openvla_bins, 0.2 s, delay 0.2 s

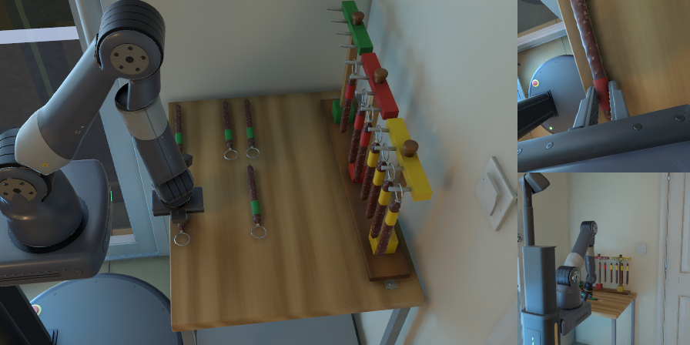R -182 98 1323, -5 36 93, 99 -8 8, 17. Base. Camera 1078, 1 -66 -75

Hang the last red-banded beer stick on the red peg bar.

134 113 114 121 130 114 35 128 128 128
